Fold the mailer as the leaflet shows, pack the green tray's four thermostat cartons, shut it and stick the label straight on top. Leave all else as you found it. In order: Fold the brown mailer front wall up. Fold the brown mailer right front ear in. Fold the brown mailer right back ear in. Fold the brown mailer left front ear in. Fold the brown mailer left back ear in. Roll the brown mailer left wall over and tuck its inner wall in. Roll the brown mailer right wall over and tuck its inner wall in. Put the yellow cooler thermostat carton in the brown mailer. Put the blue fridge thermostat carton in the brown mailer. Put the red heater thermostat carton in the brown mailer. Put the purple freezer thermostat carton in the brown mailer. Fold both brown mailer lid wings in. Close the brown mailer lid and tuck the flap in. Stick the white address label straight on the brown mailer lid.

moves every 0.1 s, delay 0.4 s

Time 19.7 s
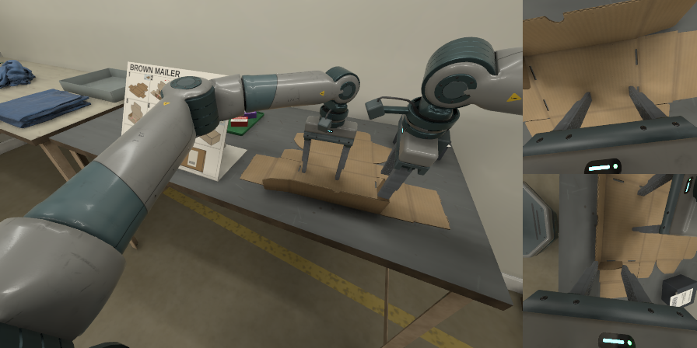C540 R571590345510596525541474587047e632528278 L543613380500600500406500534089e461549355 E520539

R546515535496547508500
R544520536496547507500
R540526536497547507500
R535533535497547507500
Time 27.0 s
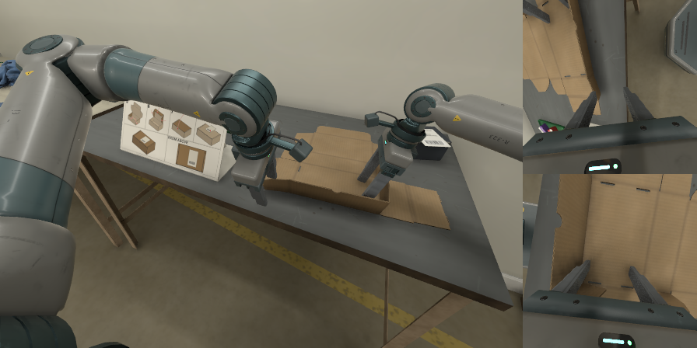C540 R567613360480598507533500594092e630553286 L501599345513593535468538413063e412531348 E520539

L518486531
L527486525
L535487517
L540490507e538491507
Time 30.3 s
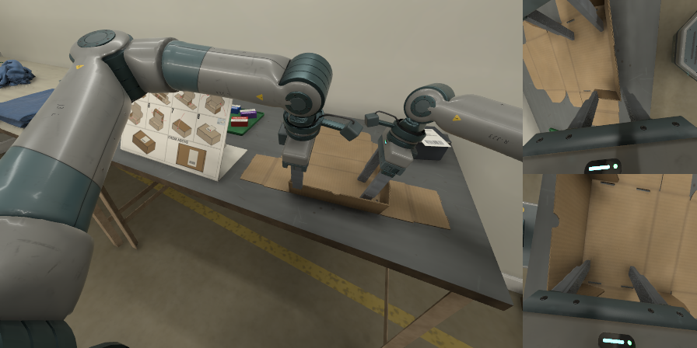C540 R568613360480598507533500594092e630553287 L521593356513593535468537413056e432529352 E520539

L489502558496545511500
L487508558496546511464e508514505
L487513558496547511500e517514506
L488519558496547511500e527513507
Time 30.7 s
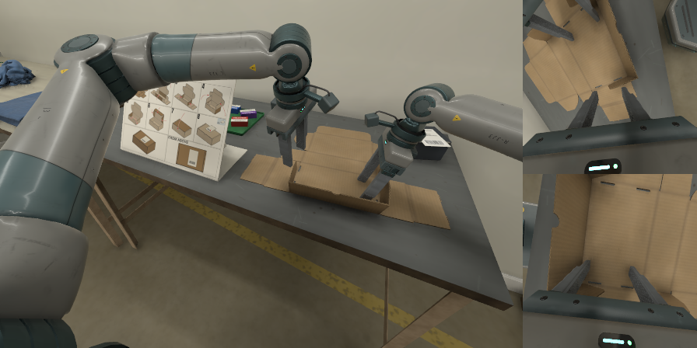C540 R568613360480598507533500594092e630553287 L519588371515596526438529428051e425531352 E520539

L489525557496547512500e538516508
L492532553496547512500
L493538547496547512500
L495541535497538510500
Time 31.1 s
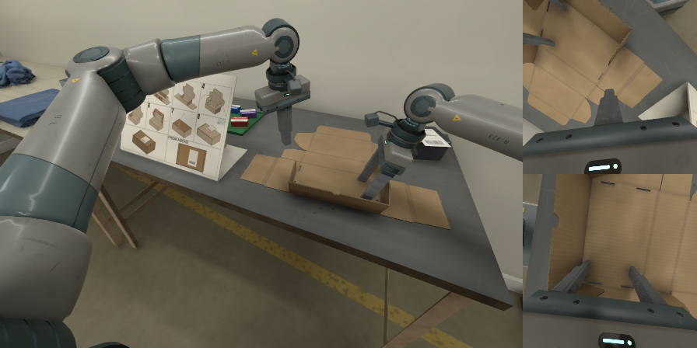C540 R568613360480598507533500594092e630553287 L515590390513598512407517467000e426536353 E520539

L497539522498526507500
L500534511500514504500
L502529504
L503522500
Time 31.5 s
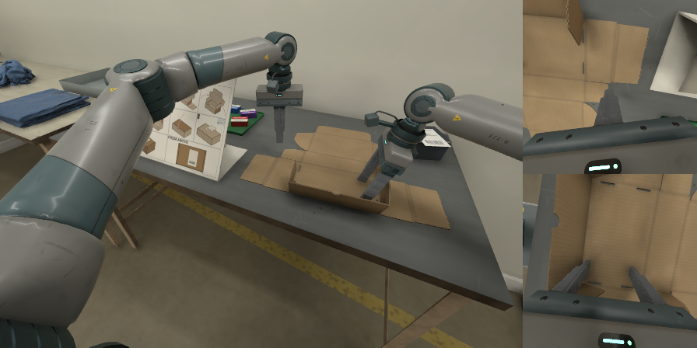C540 R568613360480598507533500594092e630553287 L512600407504600501401504517000e438541356 E520539

L503516499
L506509498
L509505497
L509502496
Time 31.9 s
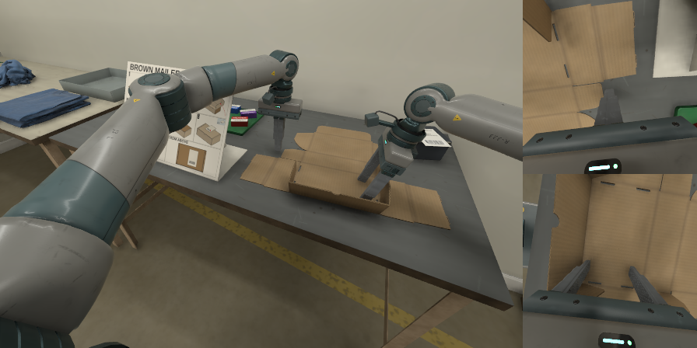C540 R568613360480598507534500594092e630553287 L511611411500600499406500533000e446547357 E520539

hold
hold
L504497498
R499513500 L504492498
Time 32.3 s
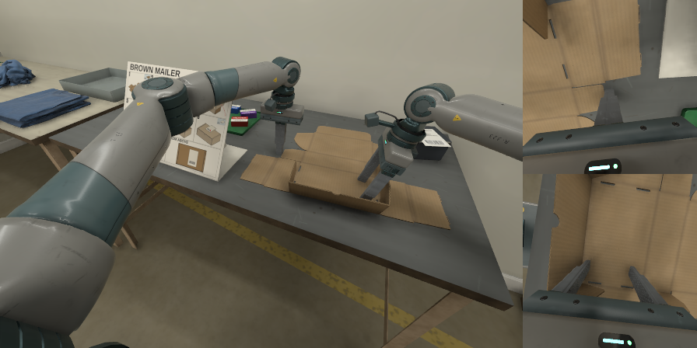C540 R568613360480598507534500594092e630553287 L513614410500600500406500533000e447549357 E520539

L506486498
L507480497
L511476496
L514473495
L520472493
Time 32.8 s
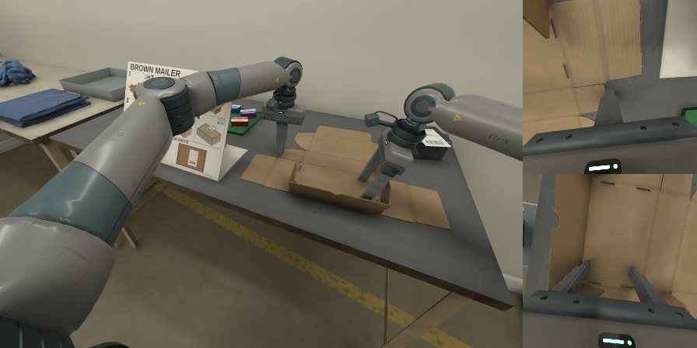C540 R568613360481598507534500594092e630553287 L513613410499600500406499533000e448549357 E520539

L526473491499500498500
L533477488498500495500
L537484486497500491500
L540493485495500486500
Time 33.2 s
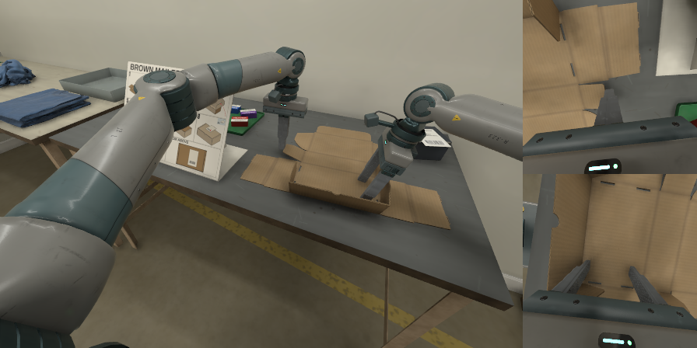C540 R568613360481598507534500594092e630553287 L515607410499600500406499533000e450545356 E520539

L540498486494500483500
L538506486494500483500
L537513487495500485500
L534519487
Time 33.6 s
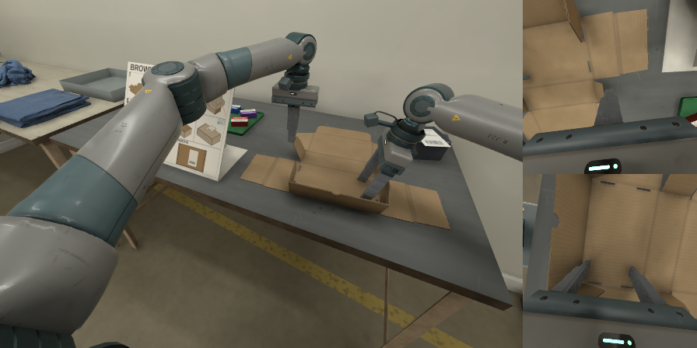C540 R567613360481598507533500594092e630553287 L523599407502600499406503533000e456542355 E520539

L530523489498500495500
L528525489
L525525491
L519521493
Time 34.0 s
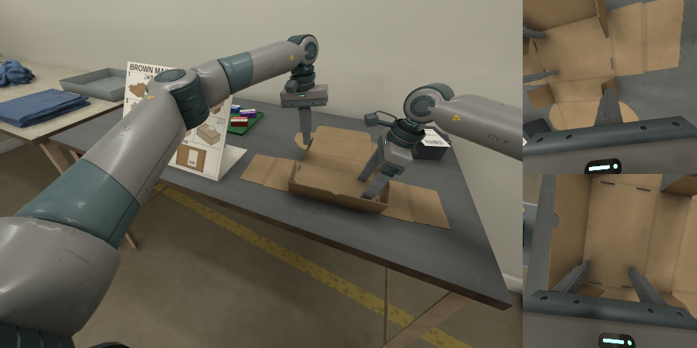C540 R567613360480598507533500594092e630553287 L536599402520598493408521533000e456546356 E520539

L511517496
hold
hold
hold
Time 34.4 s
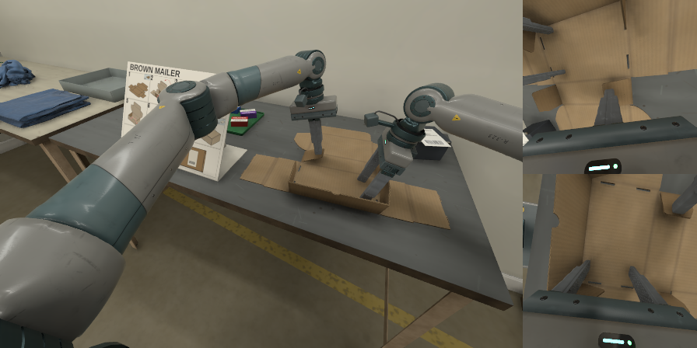C540 R567613360480598507534500594092e630553287 L545607399524597491409526532000e460551356 E520539

hold
hold
hold
hold
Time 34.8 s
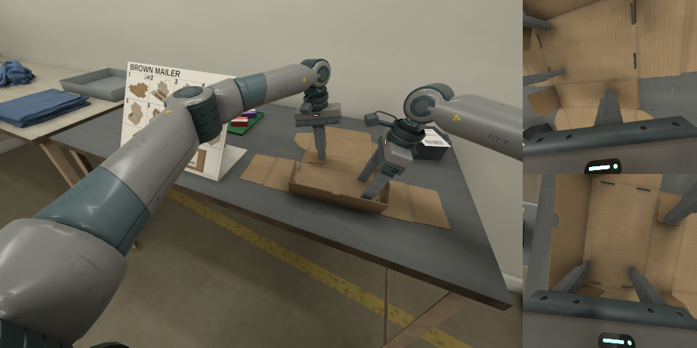C540 R568613360481598507534500594092e630553287 L548611398524597491409526532000e462553356 E520539

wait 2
L492491503
L483480506
L475470510501500502500
L472466512501500504500
L471467515503500508500
L473469518504500511540
L482472516507500514500
L493476514509500515500
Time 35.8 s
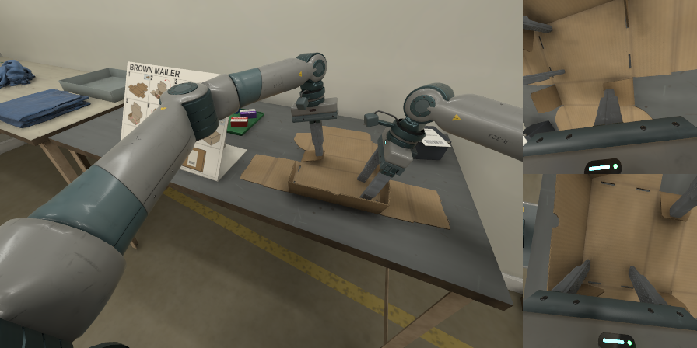C540 R567613360480598507533500594092e630553287 L544606399524597491409525532000e459551356 E520539

L500488508508500513500
L501502504506500510492
L499518502
L497528501502500503488
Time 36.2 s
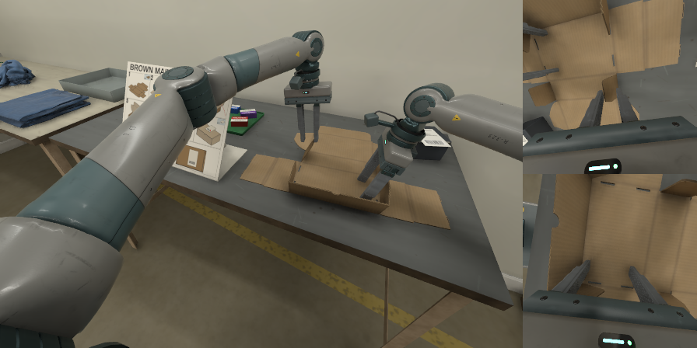C540 R567613360480598507533500594092e630553287 L535596405514599495407515533040e461543355 E520539

L497527501
L497519501500500500474
L498510501
hold
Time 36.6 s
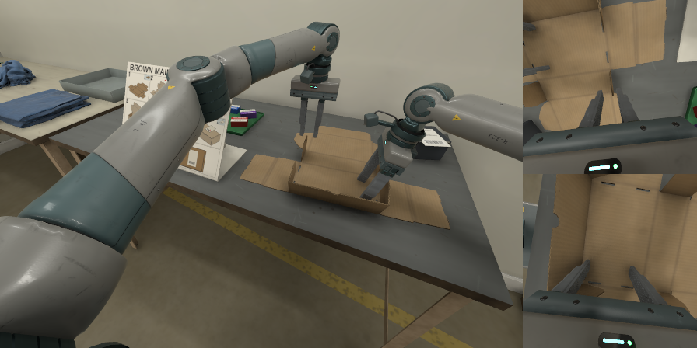C540 R567613360480598507534500594092e630553287 L535594407502600503406501534032e468539353 E520539

hold
L500506500500500499500
L499504498504500498500
L498502497509500496500
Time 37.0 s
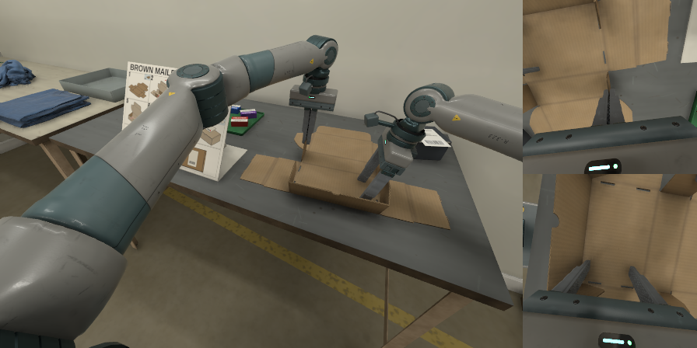C540 R568613360481598507534500594092e630553287 L534601407501600503406499534002e467543354 E520539

L497500493517500494500e450493507
L496498490522500491500
L495497487527500490500
L494496484529500488500
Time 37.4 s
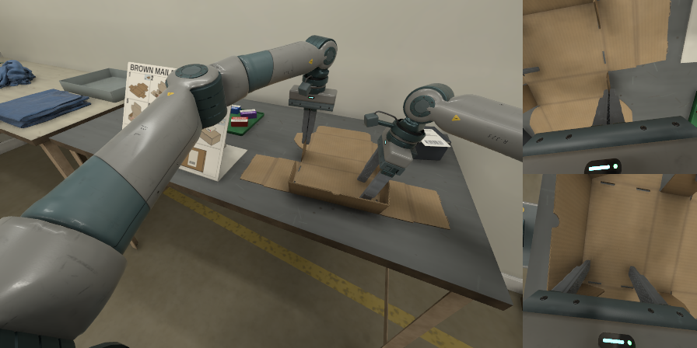C540 R567613360480598507534500594092e630553287 L534600407502600507406499534002e463542354 E520539

L493497481532500488500
L492498478534501487500
L491501476533501487500
L491504475531501488500
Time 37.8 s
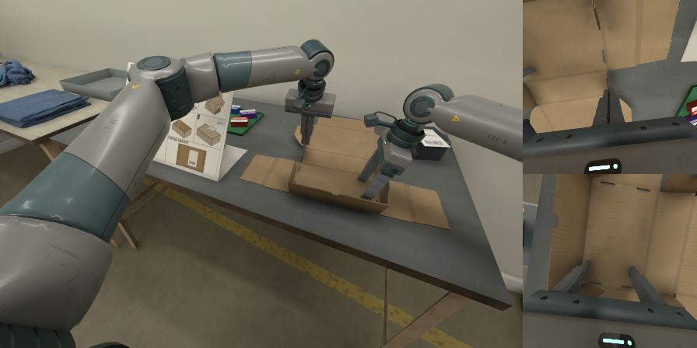C540 R567613361480598507533500594092e630553287 L533599405510595530406499533002e449540356 E520539

L491508475525501490500
L492512475520500493500
L492515476514500495500
L493518477511500496500
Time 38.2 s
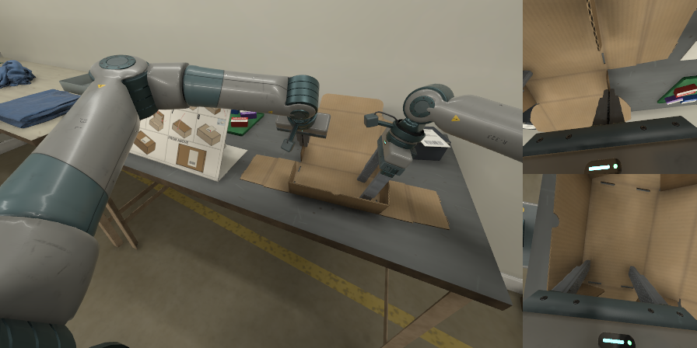C540 R567613361480598507533500594092e630553287 L531596399522573565406499533002e433539355 E520539

L494518481506501497500
L496516488502501499500
hold
hold
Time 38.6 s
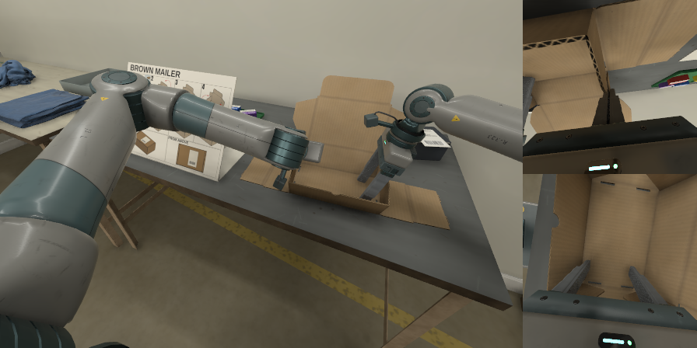C540 R567613360480598507533500594092e630553287 L528597392528549582406500533002e428546356 E520539

L500509498
hold
R500511500
R500502500
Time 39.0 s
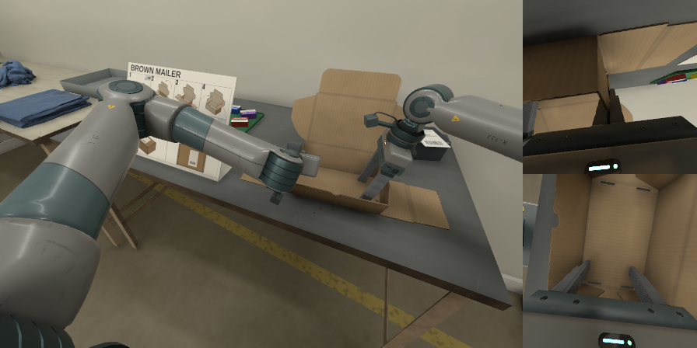C540 R568613361480598507533500594092e630553287 L527599389530543585406500533001e429551357 E520539

R501489500500500500500
R501471500
R501452500
R500440499
R502440498
R514453496498500495500
R527469493496500490535
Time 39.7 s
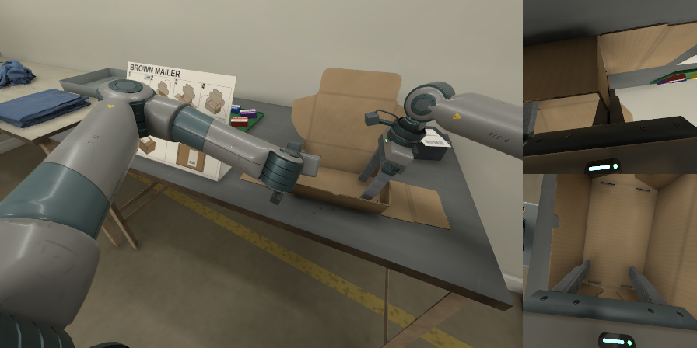C540 R568611360481598507533500594092e630552287 L527599388530543585406500533001e428550356 E520539

R530487492496499490500
R524498493
R514509495
R507514497
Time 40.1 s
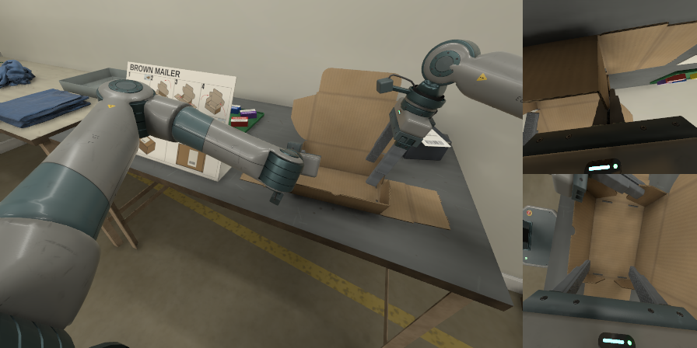C540 R569592360481598507533500594092e628542286 L527599388530543585406500533001e429550356 E520539

R502516498
R500513499500500500494
hold
R500505500
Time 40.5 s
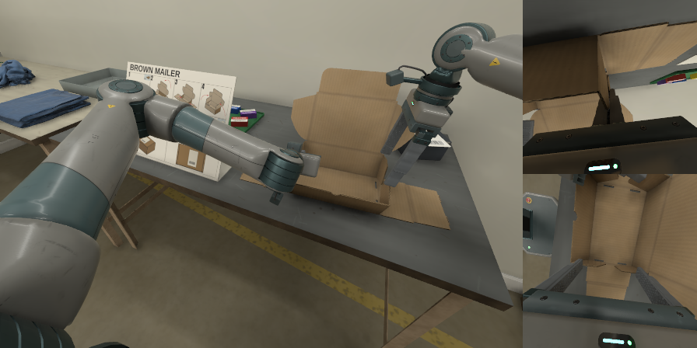C540 R577590358490599503533500594127e629539285 L527599388530543585406500533001e429550356 E520539

hold
R500505500 L500506496497501501518
R500508501499500500500 L498493487
R501511501499500500477 L492478479
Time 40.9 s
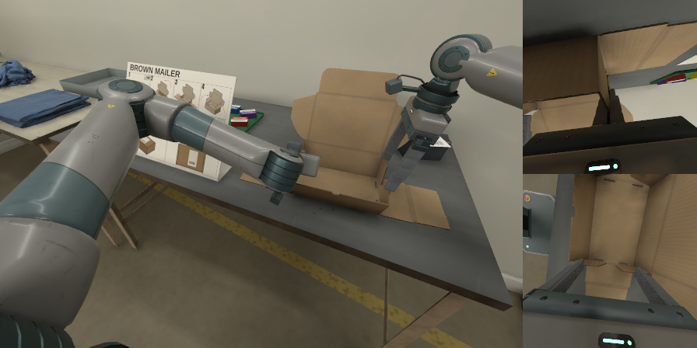C540 R578593358490599504533500595121e630541285 L527599388530543585406500533002e429550356 E520539

R501515500 L474462483498500500500
R500517500498500501467 L454467492495500501480
R500519501e498509504 L438483504487499505500
R500518502499500500484e499506502 L430497512478499508500
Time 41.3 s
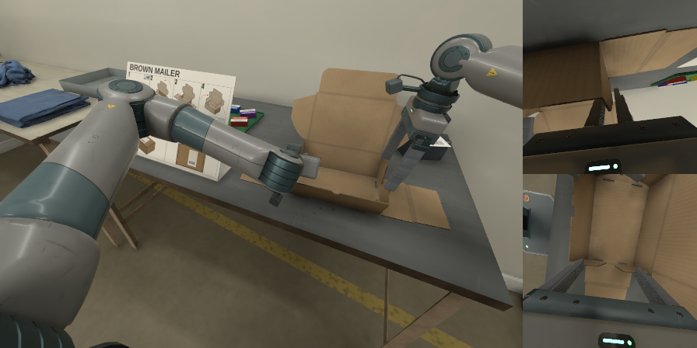C540 R578593358490599504533499594121e630541285 L527599386530545584406499534019e429550356 E520539

Re499506502 L428509515471499511500
R501514500499500500496 L429517514468500511500
L433528512467500511500
L440536511468500510500
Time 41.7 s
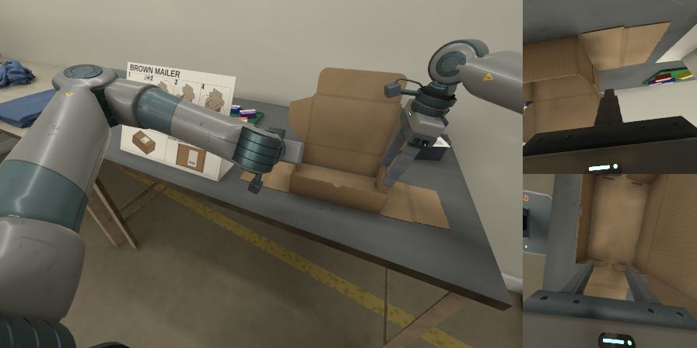C540 R578596359490599504533500594062e630542285 L513590384528552581406499533000e416543352 E520539

R501512500 L456539508475500508500e479507490
R500511499499500500509 L473537504485500505500
L489533501493500503500
L498529499
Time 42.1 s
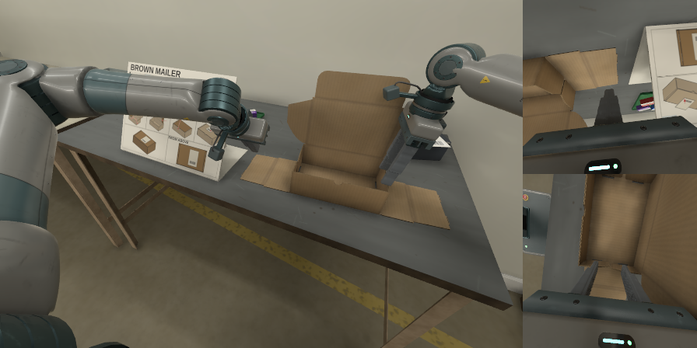C540 R578597359490599503533500595055e630542286 L488598389519582554406500533000e391539342 E520539

L502523499
L505516498
L509508497
L512503496
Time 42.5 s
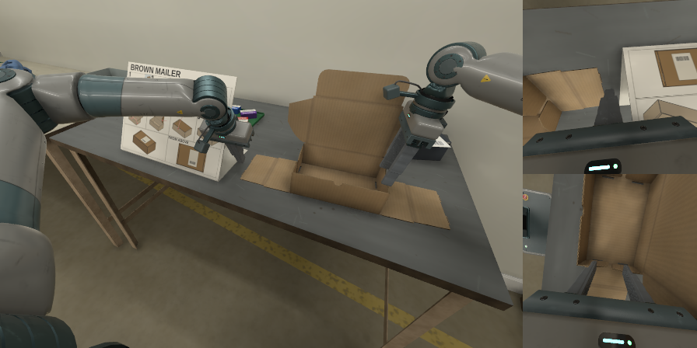C540 R578596359490599503533500595062e630542286 L481608390516589543406500533000e388542340 E520539

L511501496
hold
hold
hold
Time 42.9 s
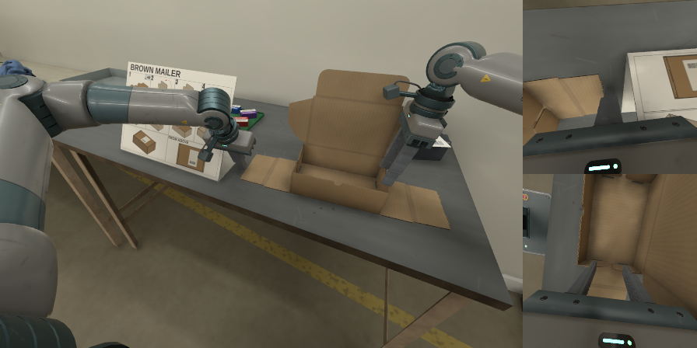C540 R578596359490599503533500595062e630541285 L482613389515589543406500533000e390544342 E520539

hold
L504497499
L504493499
L505486499
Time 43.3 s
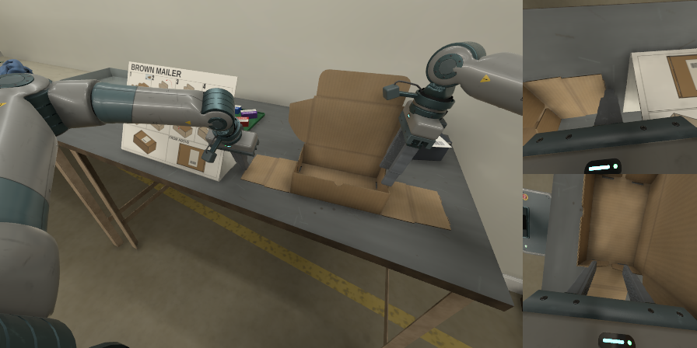C540 R578596359490599503533500595062e630541286 L484613389514589543406499533000e392544343 E520539

L506480498
L508475497
L511473496
L515473495499501495500
L520477493497500492500
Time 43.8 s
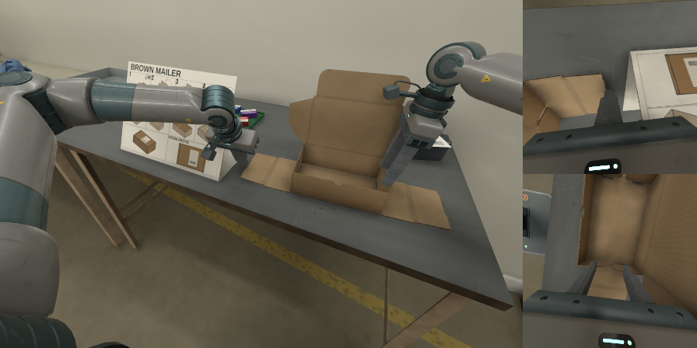C540 R578596359490599503533500595062e630541285 L483611389514589543406499533000e392543342 E520539

L528483490496500488500e501497500
L536490487495500486500e505502503
L546498484495501485500e512505507
L549508484495501487500e518510511
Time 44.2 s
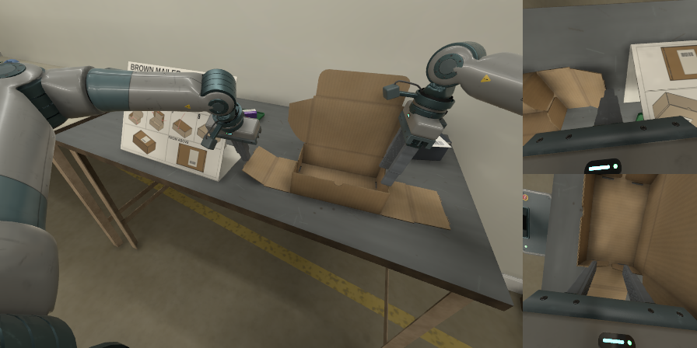C540 R578596359490599504533500595062e630542285 L486603388516589542406501533000e393540342 E520539

L539523494497501493500e522513513
L524530510502500500500e523512513
L509531525506500508500
L500531531508500513500
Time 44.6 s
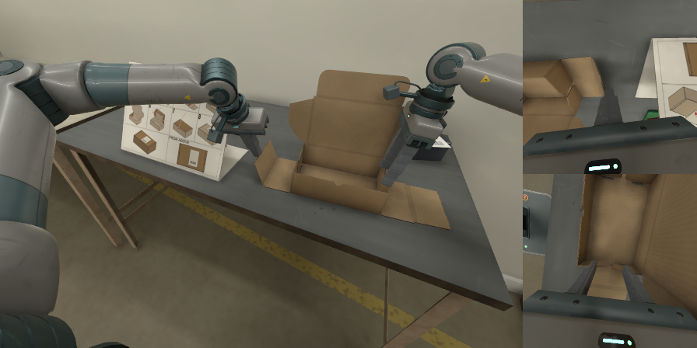C540 R578596359490599504533500595062e630542286 L496597385528588539407516532000e394539343 E520539

L498526526508500514500
L500519517508500512500
L505511506
L508505500
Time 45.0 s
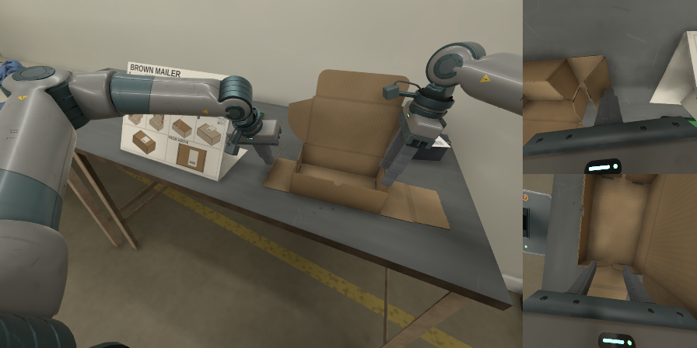C540 R578596359490599503533500595062e630542286 L503607388528587540407515533000e400542347 E520539

L508501498
hold
hold
hold
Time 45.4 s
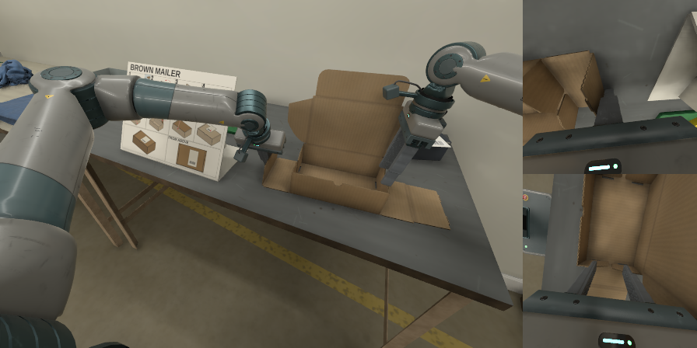C540 R578596359490599503533500595062e630541285 L503613393517587546406501534000e408543350 E520539

L505496499
L505491499
L506483498
L508476497
L512472496
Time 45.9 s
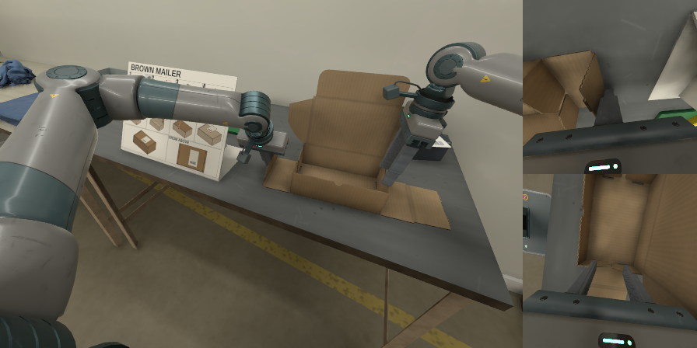C540 R578596359490599503533500595062e630542285 L504613393516587547406499533000e410543351 E520539

L516469495500500498500
L519470493497500491500
L521472493495500483510
L519480495493500476508e471510492
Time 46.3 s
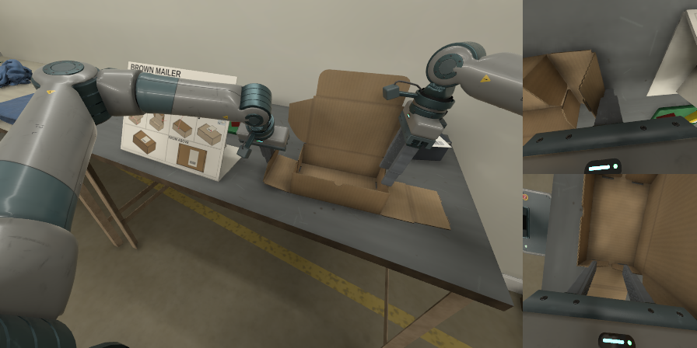C540 R578596359490599503533500595062e630541285 L504608393516587547406499533000e410541350 E520539

L516488498494500474515e466518491
L512493500495499474500
L510492502496499474519
L514490504497497469500
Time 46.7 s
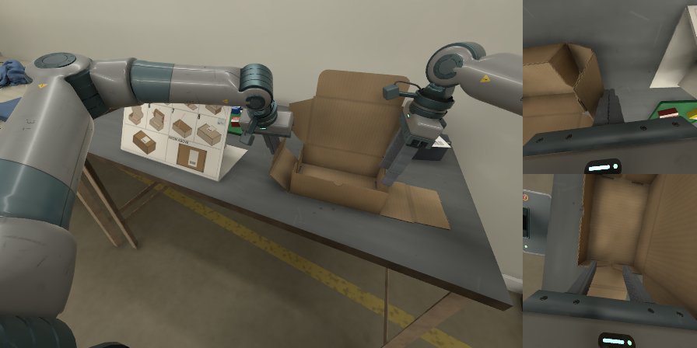C540 R578596359490599503533500595062e630542286 L509598391524586544406509533008e410537350 E520539

L520487506499495465523
L528488505500493466500
L533490501501493472515
L535494496502495483500
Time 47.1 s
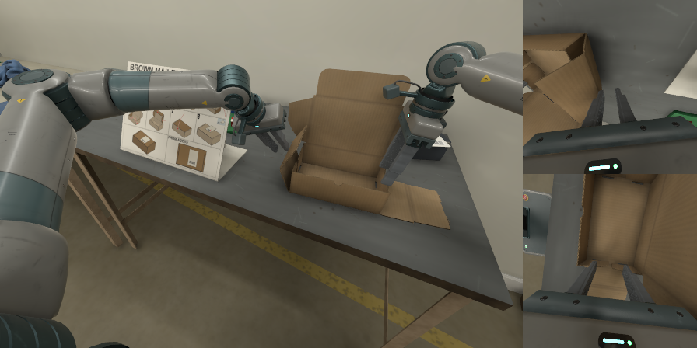C540 R578596359490599503533500595062e630541285 L513596391550577540414541530026e397546346 E520539

L534498492502497494496
L529503492504499505500e533496515
L522508493506499515487e538482516
L515511495510500526500e547469517
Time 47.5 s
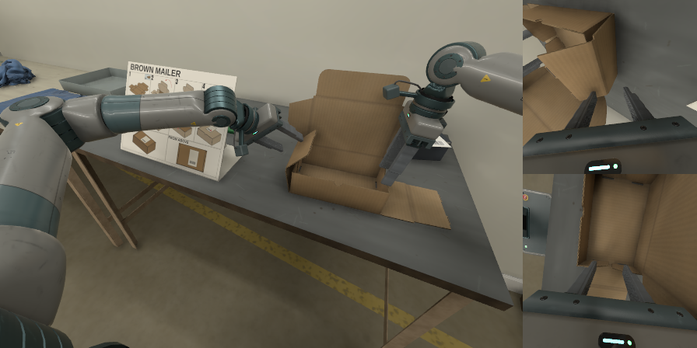C540 R578596359490599503533500595062e630541285 L521593392568558544428565525063e392555344 E520539

L508513497512500534487
L503513499513500536500
L502512499512500533500
L501511499508501523500
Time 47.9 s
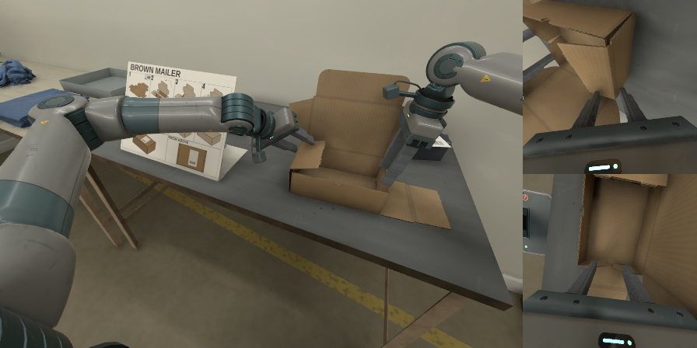C540 R578596359490599503533500595062e630541285 L530593390564559548425560526047e401556348 E520539

hold
R501513499499500500500
hold
L499502500499500501500
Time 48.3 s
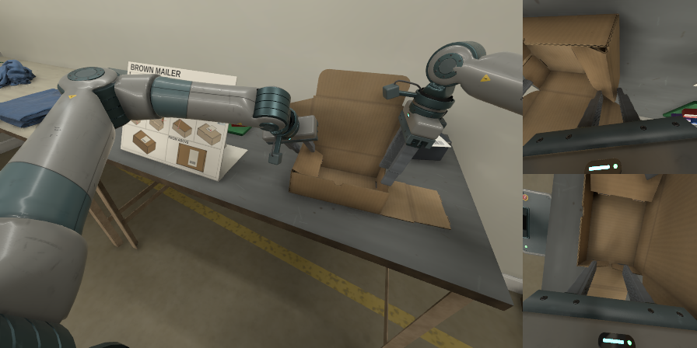C540 R578596359490599504533500595062e630541286 L531597390539571558409525532035e418544353 E520539

hold
L500501500
hold
L500503500501500502500
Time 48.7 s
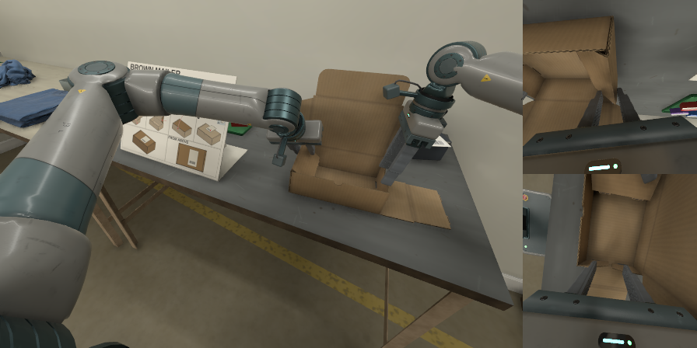C540 R578596359490599504533500595062e630541285 L531598390535573559407517533035e423541354 E520539

L500506500504500506500
L500509500506499510497
L500511500507499513500
L500513500508499511500
L500516500508500507497
L500520500508500502500
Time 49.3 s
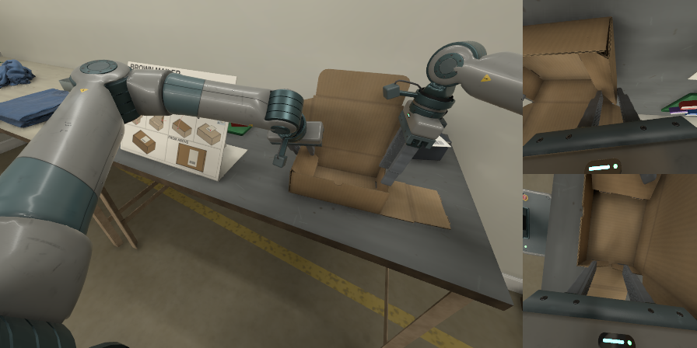C540 R578596359490599504533500595062e630541285 L530599390532573560407514533035e424541354 E520539

L501521500508500499500
L500518500507500498500
L498514501506500498500
L495512502503500499493
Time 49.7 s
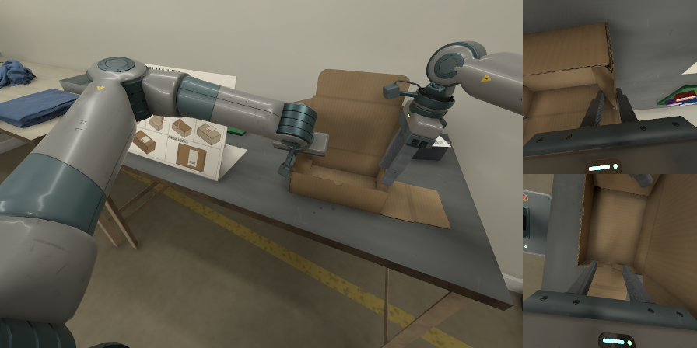C540 R578596359490599504533500595062e630541285 L530602390524570567406501533029e431540355 E520539

L493510503
L494510503500500500493
L495511503500500500500
L497511502501500500493
